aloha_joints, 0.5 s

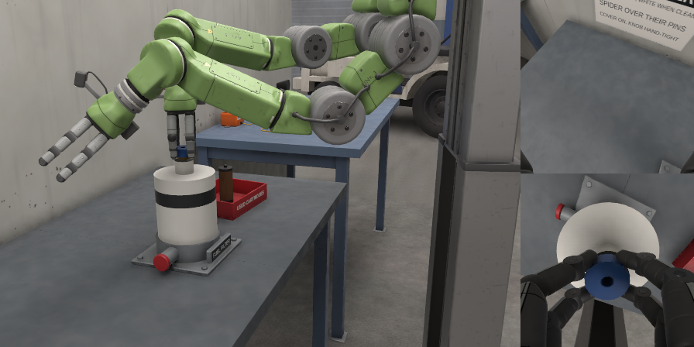R joints -33 15 55 34 133 130 -117, 522 83 245, 0 0 -100, 21 -98 0, 16, tips 19 -16 145, 18 16 145, -18 17 145, -18 -16 145. L joints 12 -2 35 83 22 -78 112, 667 326 291, 75 16 -65, 21 -98 0, 126, tips 19 98 129, 18 -98 131, -18 -98 131, -18 98 131. Torso joints 819. Base. Camera 201 1182 524, 13 -95 -28, -99 -13 -1
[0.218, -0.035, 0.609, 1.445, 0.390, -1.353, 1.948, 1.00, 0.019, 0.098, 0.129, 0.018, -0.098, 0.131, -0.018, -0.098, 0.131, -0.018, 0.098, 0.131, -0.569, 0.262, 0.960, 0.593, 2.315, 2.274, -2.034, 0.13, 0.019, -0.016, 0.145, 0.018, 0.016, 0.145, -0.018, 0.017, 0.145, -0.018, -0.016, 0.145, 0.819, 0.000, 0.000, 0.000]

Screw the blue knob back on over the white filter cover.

[0.219, -0.037, 0.609, 1.446, 0.391, -1.353, 1.948, 1.00, 0.019, 0.098, 0.129, 0.018, -0.099, 0.130, -0.018, -0.098, 0.131, -0.018, 0.099, 0.131, -0.570, 0.304, 0.797, 0.777, 2.241, 2.383, -0.998, 0.01, 0.018, 0.004, 0.135, 0.018, -0.015, 0.129, -0.018, -0.013, 0.130, -0.018, 0.012, 0.131, 0.819, 0.000, 0.000, 0.000]
